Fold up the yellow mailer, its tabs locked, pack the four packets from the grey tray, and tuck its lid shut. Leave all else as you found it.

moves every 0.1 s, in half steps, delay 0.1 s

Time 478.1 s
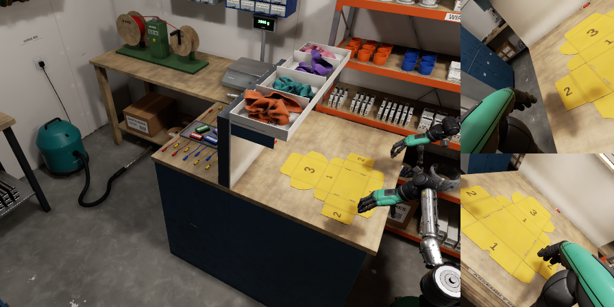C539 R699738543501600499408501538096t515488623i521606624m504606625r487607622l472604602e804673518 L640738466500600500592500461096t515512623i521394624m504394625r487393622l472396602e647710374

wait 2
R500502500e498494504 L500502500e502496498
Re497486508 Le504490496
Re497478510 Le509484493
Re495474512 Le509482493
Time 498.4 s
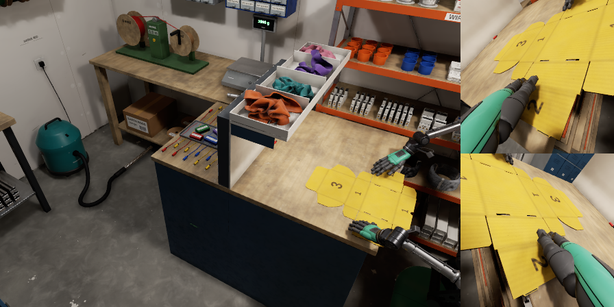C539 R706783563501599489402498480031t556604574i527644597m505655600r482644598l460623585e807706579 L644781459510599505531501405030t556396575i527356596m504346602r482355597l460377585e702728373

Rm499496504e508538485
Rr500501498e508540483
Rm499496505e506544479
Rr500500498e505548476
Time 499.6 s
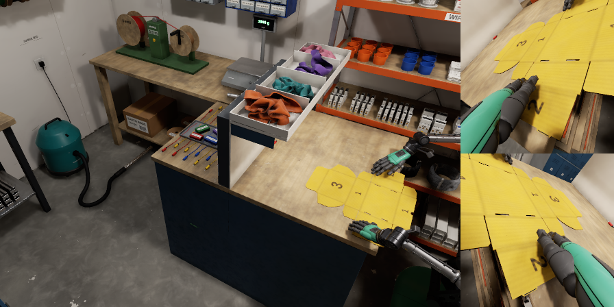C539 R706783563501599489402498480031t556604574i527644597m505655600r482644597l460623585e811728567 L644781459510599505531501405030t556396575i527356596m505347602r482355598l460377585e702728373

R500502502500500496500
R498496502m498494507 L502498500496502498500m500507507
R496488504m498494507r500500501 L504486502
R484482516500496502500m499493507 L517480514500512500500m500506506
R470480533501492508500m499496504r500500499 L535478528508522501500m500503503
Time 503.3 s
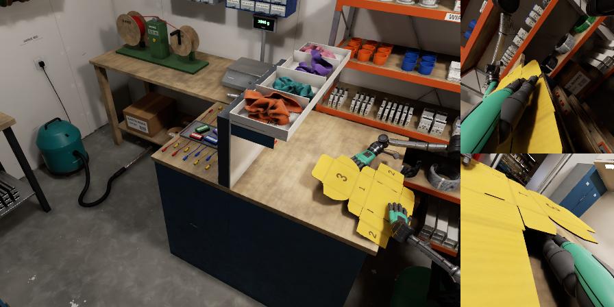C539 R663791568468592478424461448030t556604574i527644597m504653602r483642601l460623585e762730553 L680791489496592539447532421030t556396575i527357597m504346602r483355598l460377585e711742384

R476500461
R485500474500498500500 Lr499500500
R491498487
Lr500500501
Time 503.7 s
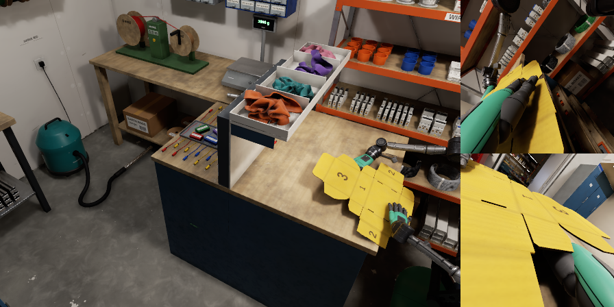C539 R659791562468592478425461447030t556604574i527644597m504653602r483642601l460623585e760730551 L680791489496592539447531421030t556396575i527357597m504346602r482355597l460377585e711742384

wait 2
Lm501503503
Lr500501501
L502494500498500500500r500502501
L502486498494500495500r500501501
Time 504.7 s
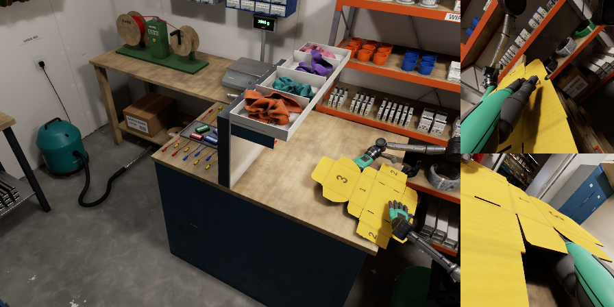C539 R659791562468592478424461447030t556604574i527644597m504653602r483640603l460623585e760730551 L680785490504594534450532419028t556396575i527357597m505349605r482355597l460377585e706741387

L466486559492502477500m500498498
L459494564494502477500
L464504556496502479500
L475518542500502484500
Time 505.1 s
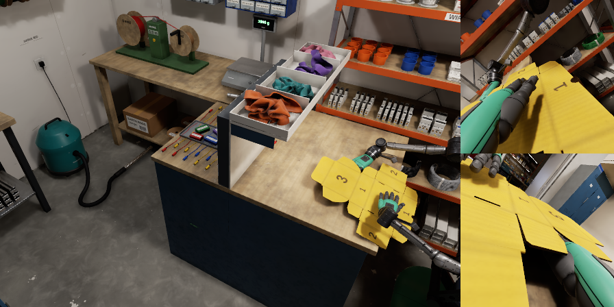C539 R659791562468592478424461447030t556604574i527644597m504653602r483642601l460623585e760730551 L674783502521593530454536419030t556396575i527357597m504347602r482355597l460377585e698741405

L487530523
L495536508502500496500l500501501
Rt498501500 L500538500502500498500l499501501
L502534500l498501502
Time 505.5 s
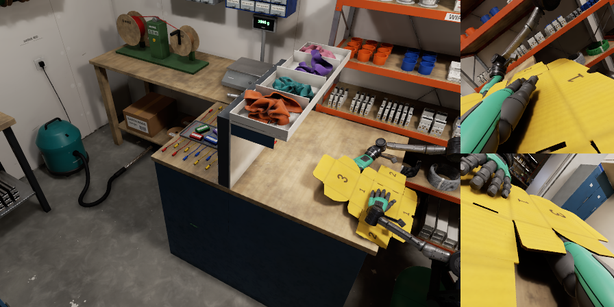C539 R660791562468592478424461447030t556604574i527643597m504653602r483642601l460623585e760730551 L671789506528591531456541420030t556396575i527357597m504347602r483354596l461375582e698742412

Rt500501500 L502530498498500500500r500502503l498501502
Rt499501500 L502526498496500500500r500504505l499503504
Rt501500500 L504522498r500505506l499504505
Lm500504505r500506507l498505506
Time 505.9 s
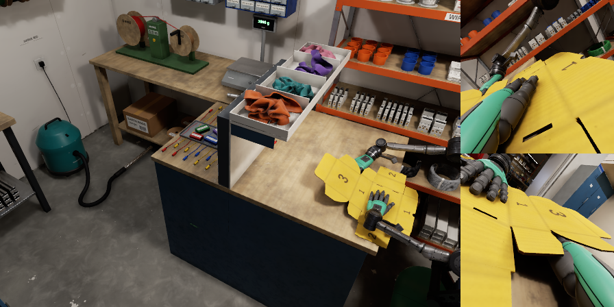C539 R660791562468592478425461447029t555604574i527643597m504653602r483642601l460623585e760730551 L671792507528589535456544422032t556396575i527356595m504344599r482352593l460374581e699742413

Rt502499500 Lr500506507
Rt502499500 Li500502502m500505505r500506507l499505506
Rt501500500 L502514498t500500499i500502503m500505505r500507507l499505506
Lm500505506r500507508l499505506
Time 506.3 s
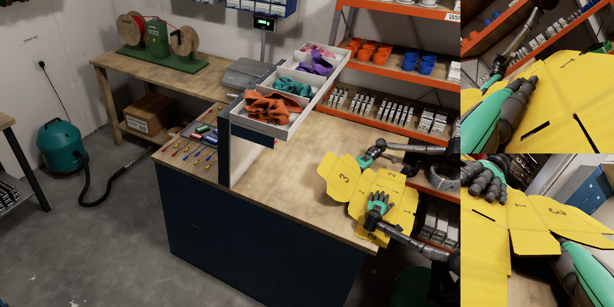C539 R659791562468592478425461447030t556603575i527643597m504653602r483642601l460623585e760730551 L671792507528589535457545422031t556396575i527356596m504345600r482353595l460375583e699742413

Rt499501500 Lr500507508
R502488498500504498500 L502516496m500505506l499505505
R507474493502510498500 Lr500507508
R514450485502516496500i500500499r500499500e572526526 Li500501501
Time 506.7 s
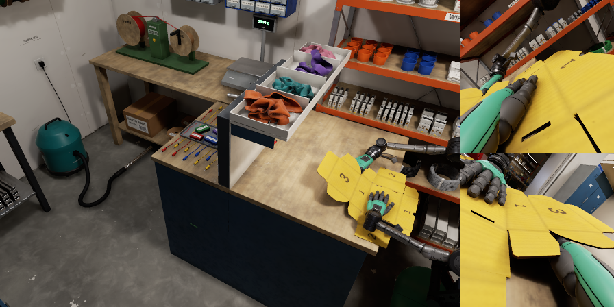C539 R660790562468592478424461448030t556604575i527643597m504653602r483642601l460623585e761731551 L671792507528589535456545422031t556396574i527356597m504346601r482354596l460376584e699742413

R520430478503518494500r499503496 Lm500505506r500508508l499506506
R536426468503516492500
R548434461503512494500t502500498 Li500501501l499506506
R561454456503510494500 Lm500504504r501507508
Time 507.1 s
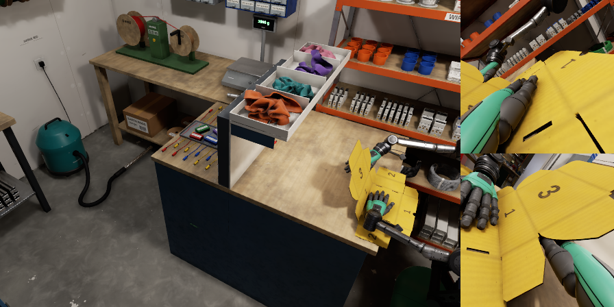C539 R666776557470594485416466457029t554604575i527643596m504653602r482642602l460623585e782735558 L671791507528589536456545422030t556396574i527357597m504346602r482355597l460377585e699742414

R569472453503508494500i500500501r500503496
R575498454503506492500t501500499 Ll500506506
R573514458503506494500 Lm501505505
R560522464502504496500 Lm501505505
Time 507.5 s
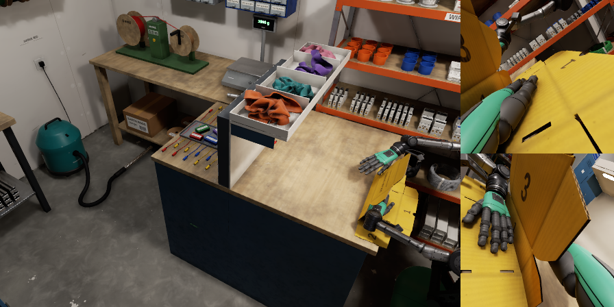C539 R681772547473596488412471462029t554605573i527644597m504653602r483642601l460623585e799736561 L672792507528589536456545422030t556396574i527357597m504346601r482354597l460377585e699742413

R543522474t502499501
R522516486500500498500 Lr501508508
Lt500500501m500506506
Rt506497502 Lm500506507
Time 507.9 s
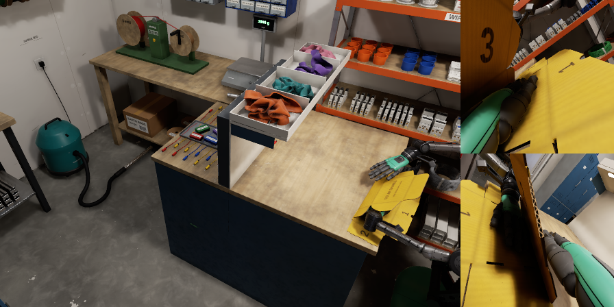C539 R689775543475596489411472464027t550606573i527643597m504653602r483642601l460623585e804736561 L672792507529589536456546423030t556396574i527356596m505346601r482354596l460376584e699742414

Rt507497502 Lr502509509
Rt508496502 Lm500507507r502510510l499508508
Rt510495501 Lm500506507
Rt510495501 Li500502502m500506507l500508508
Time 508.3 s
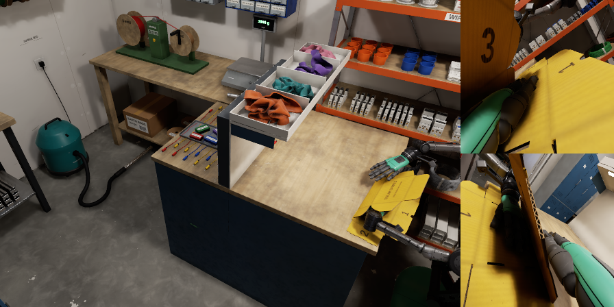C539 R689775543475596489411472464028t552605574i527643597m504653602r483642601l460623585e804736561 L672792507529589536456546423030t556396575i527356596m505346601r482354596l460376584e699742414

R500506500t509496501 Lr502510510
Rt509496501 Lm500507507r503510511
Lt499499499
Rt507496501 Ll500508508
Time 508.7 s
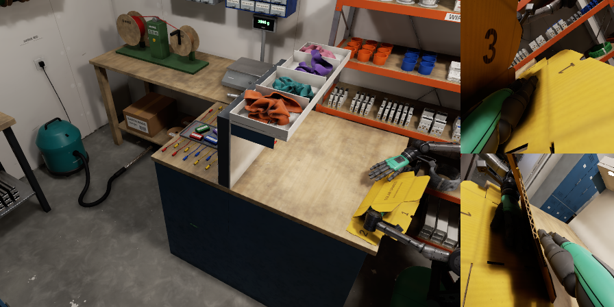C539 R689775543475596488411472464029t555604574i527643597m504653602r483642601l460623585e804736561 L672792507529589536456546423030t556396575i527357597m505346601r482354596l460376584e699743414

Lm499507507r503511511
R487498507 Lt501500500
R470490517502496502500t508497500 Lm499507508
R442486534502494504500t505498500 Lm499507508
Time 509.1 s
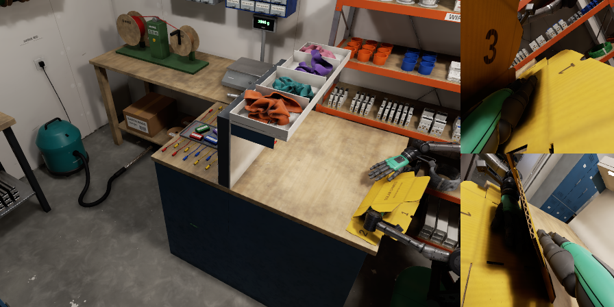C539 R687774544475596488411472464031t558602575i527643597m504653602r483642601l460623585e802736561 L672791507529589536456546423029t556396574i527357597m505347602r482355597l459377585e699742414

R416486549501492506500 Lt501501501m499506507l501508507
R403500560499492506500 Lt500500501i500499500
R408522567499492506500t499500500 Lt499500500i500499499m498505505
R438530574t497501500
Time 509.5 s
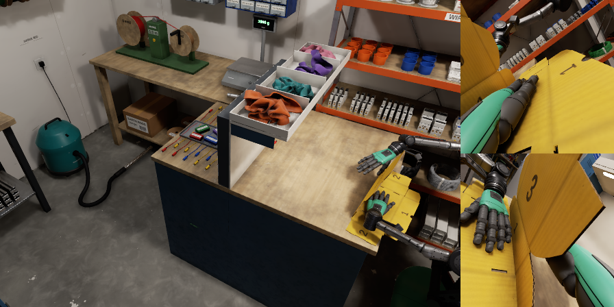C539 R670773554472595486414469459032t561601575i527643597m504653602r483642601l460623585e782735559 L672791507528589536456545423030t557397575i527357597m506348603r483356598l460378586e699742414

R471526583t497502500 Lt496498500i500498498l501508507
R512514594500502500500 Lt498499500i500499498
R544498599500504498500t496502500 Li500499498m497504504r501509508
R569490586 Li500498498r501508508
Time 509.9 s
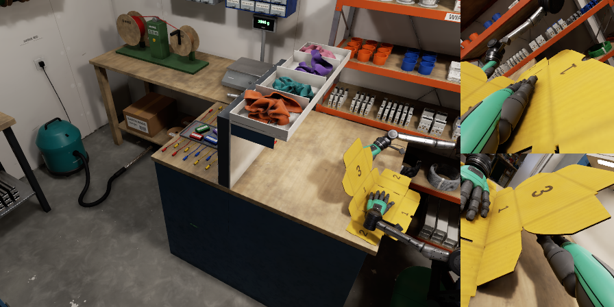C539 R666777570471595486415468458031t559603575i527643597m504653602r483642601l460623585e776732560 L672791507528589536456545423028t554395574i527357598m505348603r483356598l460379586e699742414

R584490559 Li500498498l501507507
R599492529502498498500 Lt501500500m497503503
R612496502 Li500497496
R617502480498496500500 Li500498497r501508508l501507507
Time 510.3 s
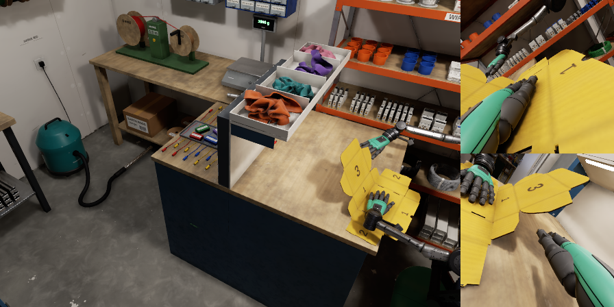C539 R687775583472595487415469458029t555604575i527643597m504653602r483642601l460623585e797731565 L672791507528589536456545423029t556396574i527356597m505347603r483356598l460378586e699742414

R613508464496494502500e623488497 Lt501501500m496503504l501506507
R606514447496492504500e616482488 Lt501500500
R600520434495492506500e611482478 Lt499500500m497504504r501508508l501506506
R598524428493492507500 Lt499500500i500498498m498503503l501505505
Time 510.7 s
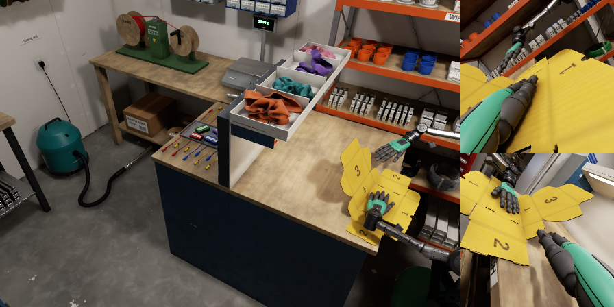C539 R708776576470594485417467456029t555604575i527643597m504653602r483642601l460623585e816729564 L672791507528589536456545422030t556396574i527357597m504347602r483355598l460377586e699742414

R597526424493492507500
R595524426493492507500 Li500498497m498504503
R592524429493492507500 Li500500499l501506506
R574520444495494506500 Li500501501m498504504
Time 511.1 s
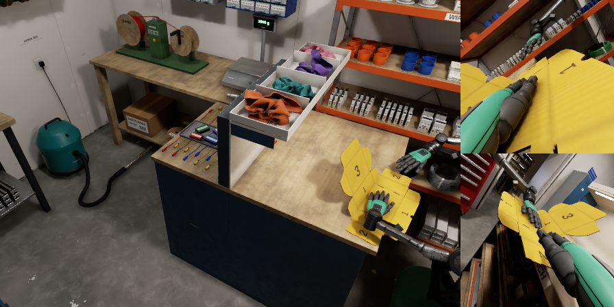C539 R731780559465591479422459453029t555604575i527643597m504653602r483642601l460623585e841725551 L672791507528589536456545422031t555396574i527355595m504347602r483355597l460377585e699742414

R553516459496496504500 Li500502502m498505505
R526510479 Lm499505505
Lr500508508
Lm499505506
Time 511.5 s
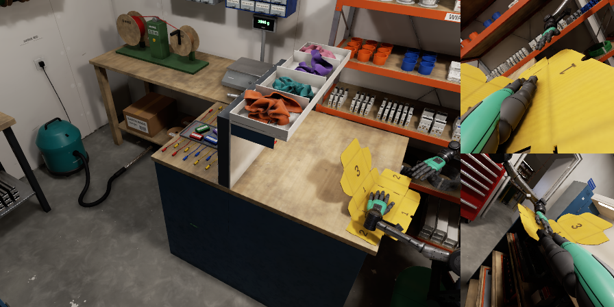C539 R741783551462590477424456452029t555604575i527643597m504653602r483642601l460623585e847725545 L672791507528589535456545422029t555396574i527357597m503347602r483355597l460377585e699742414

hold
hold
Lm499504504
R502506496
R508516485498500502500 Lm500504504l502505506
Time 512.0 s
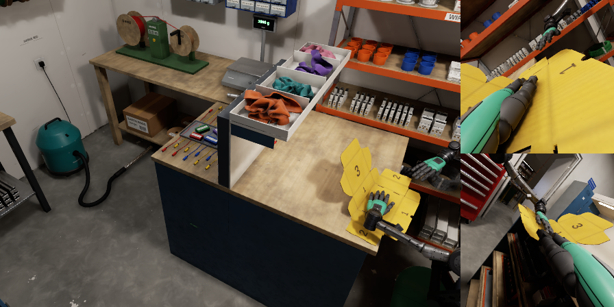C539 R741783551463590476424456452029t555604575i527643597m504653602r483642601l460623585e847725545 L672791507528589536456545422030t555396574i527357597m504347602r483355597l460377585e699742414

R518532468495502506500 Lm500504505r500508509
R529552451493504511500e518520442
R531564439493504513500 Ll501504505
R519568432490502515500
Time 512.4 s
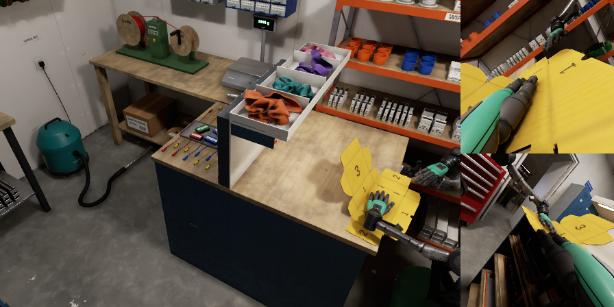C539 R746791543457587474426450455029t555604575i527643597m504653602r483642601l460623585e850729534 L671791507528589536456545422030t555396574i527357597m504346602r483355597l461377585e699742414

R495562431490500515500 Lr500509509l501505506
R468550428491498513500 Ll501505505
R446534424493496509500 Lr499509509l501506506
R436516421 Lr499508507l500505505
